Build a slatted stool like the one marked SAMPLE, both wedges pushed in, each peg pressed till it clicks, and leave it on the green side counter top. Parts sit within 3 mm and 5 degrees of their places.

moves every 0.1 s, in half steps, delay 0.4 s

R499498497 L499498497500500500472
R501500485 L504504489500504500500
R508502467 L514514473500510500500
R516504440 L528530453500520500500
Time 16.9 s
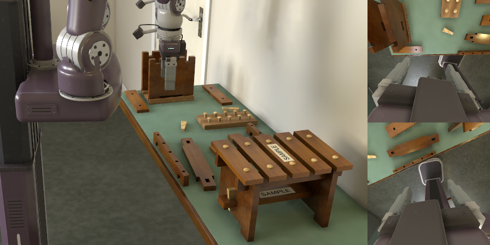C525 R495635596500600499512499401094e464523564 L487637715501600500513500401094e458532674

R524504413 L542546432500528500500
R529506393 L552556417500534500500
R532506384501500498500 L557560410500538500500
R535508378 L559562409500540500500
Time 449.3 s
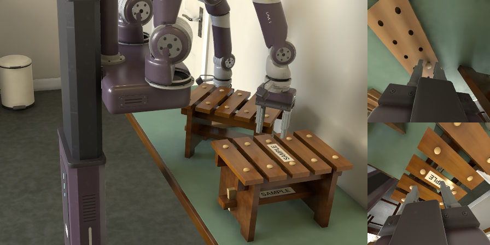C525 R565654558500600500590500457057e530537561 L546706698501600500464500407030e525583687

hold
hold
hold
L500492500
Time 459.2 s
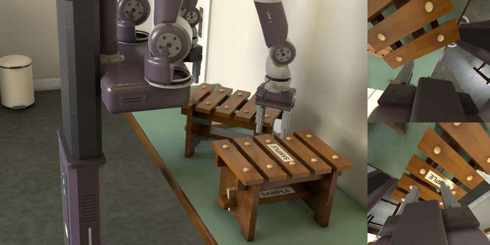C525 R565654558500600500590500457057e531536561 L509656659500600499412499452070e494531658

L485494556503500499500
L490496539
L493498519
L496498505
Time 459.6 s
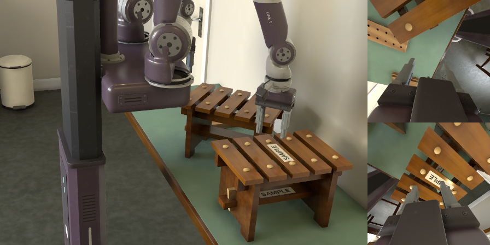C525 R565654558500600500590500457057e531536561 L503655681500600499412499452070e490531672

hold
hold
hold
hold
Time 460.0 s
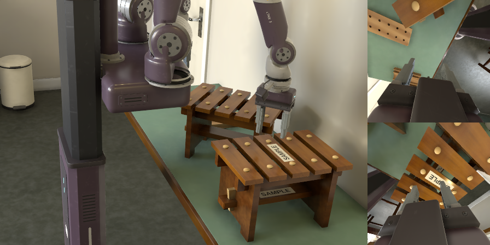C525 R565654558500600500590500457057e531536561 L501655690501600499412500452070e487531676

hold
hold
hold
hold
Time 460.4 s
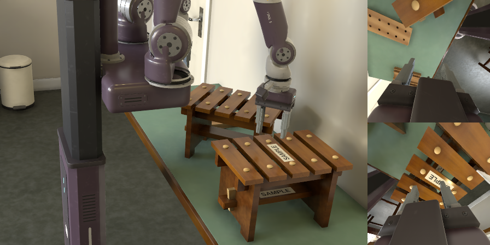C525 R565654558500600500590500457057e531536561 L501654690501600500412500452070e487530676

hold
hold
hold
hold
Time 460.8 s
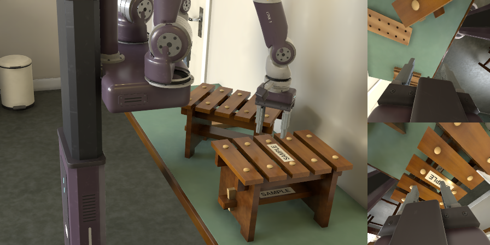C525 R565654558500600500590500457057e531536561 L501654690501600500412500452070e487530676

hold
hold
hold
hold
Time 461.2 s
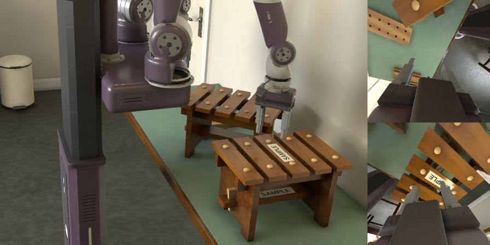C525 R565654558500600500590500457057e531536561 L501654690501600500412500452070e487530676

done
